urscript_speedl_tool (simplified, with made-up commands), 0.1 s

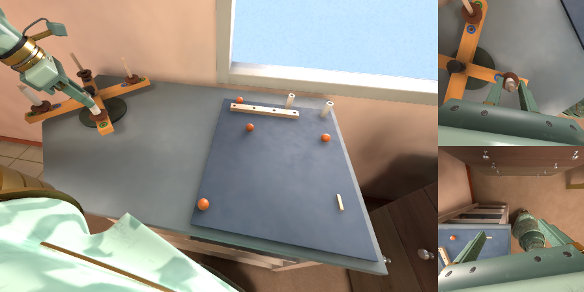R 456 176 -11, 0 100 0, 5 0 -100, 110. L -356 287 385, 27 94 20, 61 -1 -79, 33. Base. Head 30 52. Camera 433, 0 79 62, 100 0 0

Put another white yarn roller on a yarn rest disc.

right: speedl(in_tool([0.000, 0.000, 0.000, 0.00, 0.00, 0.00]), a=5)
right: rq_move(0)
left: speedl(in_tool([0.098, 0.024, -0.181, 0.00, 0.00, 0.00]), a=5)
left: rq_move(179)
set_base([0.000, 0.000, 0.00])
set_head([0.00, 0.00])
